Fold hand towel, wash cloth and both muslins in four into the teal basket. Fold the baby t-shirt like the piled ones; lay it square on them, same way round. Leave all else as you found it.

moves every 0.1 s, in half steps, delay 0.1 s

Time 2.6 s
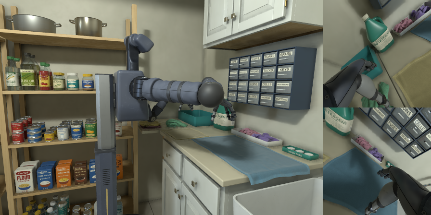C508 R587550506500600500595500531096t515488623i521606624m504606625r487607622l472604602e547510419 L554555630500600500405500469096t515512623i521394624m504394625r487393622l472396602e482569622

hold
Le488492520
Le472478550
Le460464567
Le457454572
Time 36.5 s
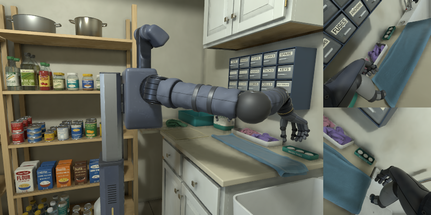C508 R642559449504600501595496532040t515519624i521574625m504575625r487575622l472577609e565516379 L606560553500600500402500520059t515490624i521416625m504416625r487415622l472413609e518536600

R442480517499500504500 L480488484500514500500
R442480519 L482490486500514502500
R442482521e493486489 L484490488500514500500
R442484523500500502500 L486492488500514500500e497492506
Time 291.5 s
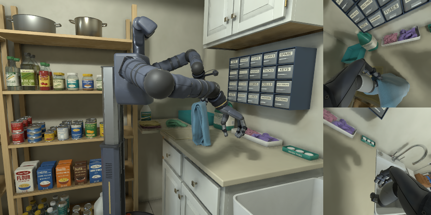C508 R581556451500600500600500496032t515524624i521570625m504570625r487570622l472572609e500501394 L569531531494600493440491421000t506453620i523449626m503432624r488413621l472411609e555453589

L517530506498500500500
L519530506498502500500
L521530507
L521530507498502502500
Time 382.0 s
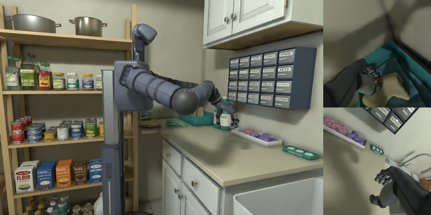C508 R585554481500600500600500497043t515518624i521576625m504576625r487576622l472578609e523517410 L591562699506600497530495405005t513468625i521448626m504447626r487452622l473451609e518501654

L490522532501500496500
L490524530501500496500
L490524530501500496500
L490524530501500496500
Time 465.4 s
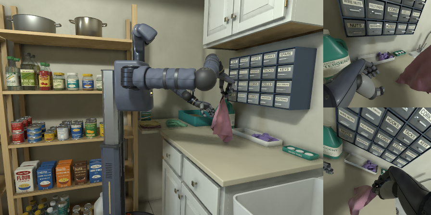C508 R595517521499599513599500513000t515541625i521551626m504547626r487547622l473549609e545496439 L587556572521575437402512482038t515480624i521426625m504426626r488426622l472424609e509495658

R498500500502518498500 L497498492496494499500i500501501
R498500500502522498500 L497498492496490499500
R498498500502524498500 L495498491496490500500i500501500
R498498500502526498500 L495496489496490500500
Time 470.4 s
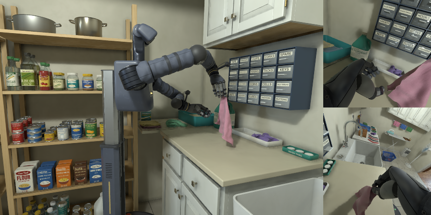C508 R594517524527596498493500400000t516540625i521552626m504546625r487547622l473549609e545466481 L579552551575552459444517419037t515479625i521427625m504427626r488427622l472425609e538529628

L499508490513496488500e501526478
L499508488512498486500e499526478
L499508488512498486500e499526478
L499508488512498486500e495528478
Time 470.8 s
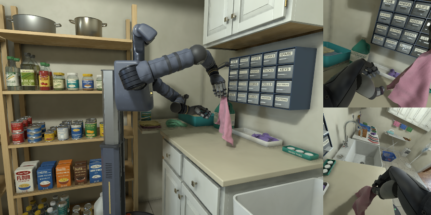C508 R594517524527596498493500400000t516540625i521552626m504546625r487547622l473549609e545466481 L579553549580548466448530420037t515479625i521427625m504427626r488427622l472425609e538535623

L500510486512498486500e489532479
L502510486512496486500e487534479
L502510486512496486500e485534480
L502510488513498488500e489526479
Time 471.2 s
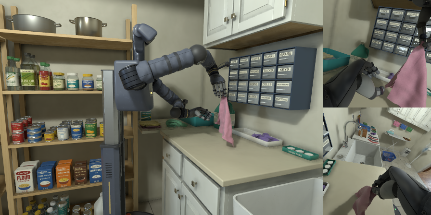C508 R594517524527596498493500400000t516540625i521552626m504546625r487547622l473549609e545466481 L580555546586543472453543422037t515479625i521427625m504427626r488427622l472425609e536541619

L502512486513498488500e494522481
L502512486512498486500e494520481
L502510486512498486500e494520481
L502510488511498491500e492518483
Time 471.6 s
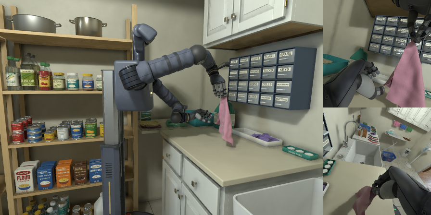C508 R594517524527596498493500400000t516540625i521552626m504546625r487547622l473549609e545466481 L581557543590537478459554426037t515479625i521427625m504427626r488427622l472425609e534547614

L506510487507498493500e490516485
L515510490e487518490
L523510493e483520494
L528510495e481520496
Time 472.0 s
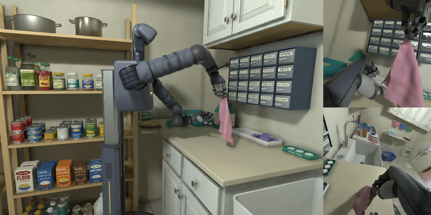C508 R594517524527596498493500400000t516540625i521552626m504546625r487547622l473549609e545466481 L583560541592534480463559428037t515479625i521427625m504427626r488427622l472425609e532550611

L532510494e481518494
L532512494e481518494
L528510497e483516494
L516504498e490510497
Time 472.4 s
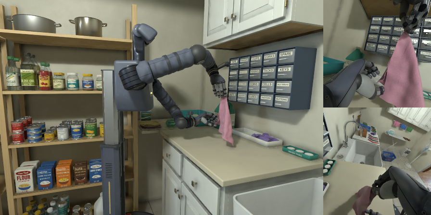C508 R594517524527596498493500400000t516540625i521552626m504546625r487547622l473549609e545466481 L590562540592534480463559428037t515479625i521427625m504427626r488427622l472425609e528555610

L506502499
L500500500
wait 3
Lt500495500i500505500m500506500r500505500l500505500
hold
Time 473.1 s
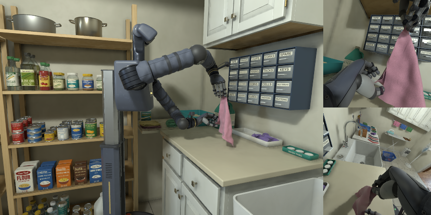C508 R594517524527596498493500400000t516540625i521552626m504546625r487547622l473549609e545466481 L591562540592534480462559428037t515479625i521427625m504427626r488427622l472425609e527556610

Lt500495500i500505500m500506500r500505500l500505500
Lt500495500i500505500m500506500r500505500l500505500
Li500505500m500506500r500505500l500505500
Lt499495500i500505500m500506500r500505500l500506500
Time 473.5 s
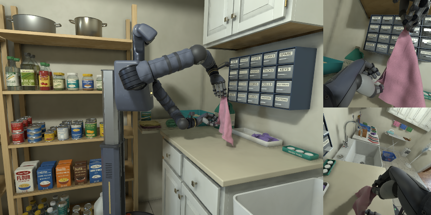C508 R594517524527596498493500400000t516540625i521552626m504546625r487547622l473549609e545466481 L591562540592534480462559428024t516473625i521433625m504435626r488433622l472431609e527556610

Lt499496500i500505500m500506500r500505500l500506500
Lt500495500i500505500m500506500r500505500l500506500
Lt500495500i500505500m500506500r500505500l500506500
Lt500495500i500505500m500506500r500505500l500506500
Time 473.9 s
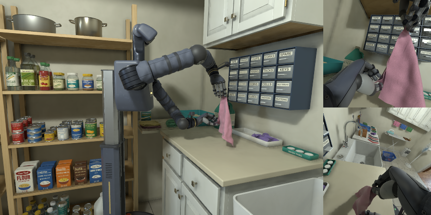C508 R594517524527596498493500400000t516540625i521552626m504546625r487547622l473549609e545466481 L591562540592534480462559428011t515468625i521440626m504443626r488439622l472439609e527556610

Lt500495500i500506500m500505499r500505500l500506500
Lt500495500i500506500m500507499r500505500l500506500
Lt500495500i500506500r500505500l500506500
Lt500494500i500506499r500505500l501505500
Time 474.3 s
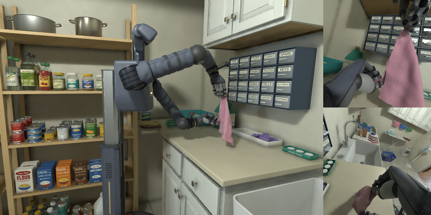C508 R594517524527596498493500400000t516540625i521552626m504546625r487547622l473549609e545466481 L591562540592534480462559428000t515462625i521446626m504450625r488446622l472446610e527556610

Lt500492499i500507498r500506500
Lt500493499i500504499
Lt501489496i499507497m501504498
Lt502484494i499510496m501506497
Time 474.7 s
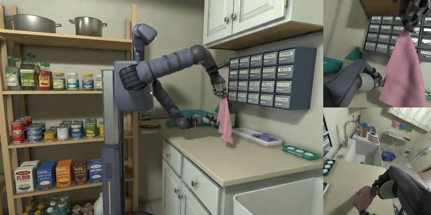C508 R594517524527596498493500400000t516540625i521552626m504546625r487547622l473549609e545466481 L591562540592534480462559428000t514462626i522448626m503451626r488452622l473451610e527556610

Lt502481493i499512496m501507497
hold
Li498511496
hold
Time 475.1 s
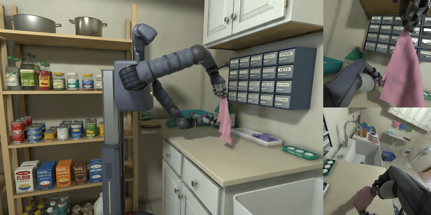C508 R594517524527596498493500400000t516540625i521552626m504546625r487547622l473549609e545466481 L591562540592534480462559428000t515461625i523449626m504452626r488453622l473451610e527556610

Lt502481493
hold
hold
hold
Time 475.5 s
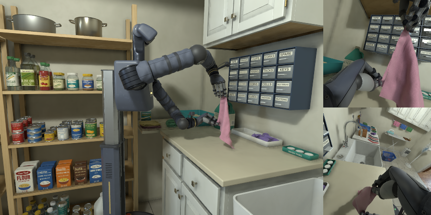C508 R594517524527596498493500400000t516540625i521552626m504546625r487547622l473549609e545466481 L591562540592534480462559428000t514461625i522449626m504453626r488453622l473451610e527556610

hold
hold
hold
hold
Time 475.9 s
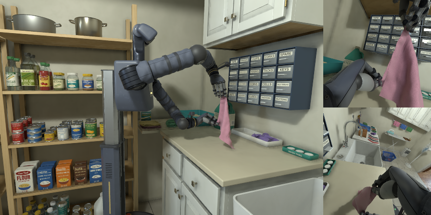C508 R594517524527596498493500400000t516540625i521552626m504546625r487547622l473549609e545466481 L591562540592534480462559428000t514461625i522449626m504453626r488453622l473451610e527556610

hold
hold
hold
hold
R496502499500494498500 L499498506502504504500
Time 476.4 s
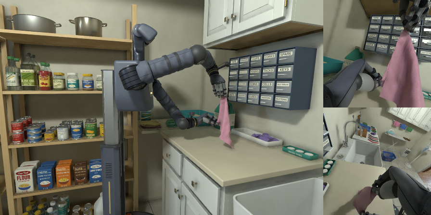C508 R594517524527596498493500400000t516540625i521552626m504546625r487547622l473549609e545466481 L591562540592534480462559428000t514461625i522449626m504453626r488453622l473451610e527556610

R494504497500484498500 L496494515505508509500
R491504495500480500500 L494492519505510511500
R489504495500478500500 L494490519505510511500
R489506495500478500500 L495490521506510513500
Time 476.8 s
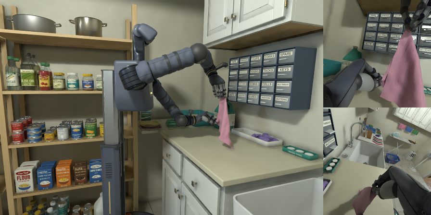C508 R593518523528596501504500400000t516541625i521552626m504546625r487547622l473549609e545465478 L590562543588541476455558433000t514461625i522449626m504452626r488453622l473451610e526553615

R492506497500476500500e502502466 L495488521506512513500m501505497
R491506495500474500500e504504465 L495486523506512513500
R489508495502474500500e500498466 L495486523506512515500
R489508495502472500500e494486468 L493486523508514517500
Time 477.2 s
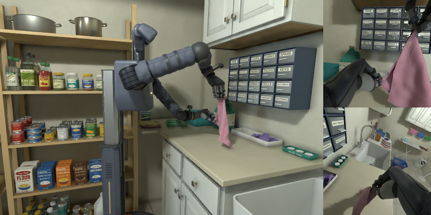C508 R591519522527596507523500403000t516541625i521552626m504546625r487547622l473549609e545465471 L589559547581551471443556439000t514461625i522449626m504452626r488453622l473451610e525548624

R489506495500472500500e494488468 L493482525508514517500
R489506495500472500500e494490467 L493480527508514517500
R489508495500470500500 L493478527506514517500
R489508493500470500500 L493476527506514517500
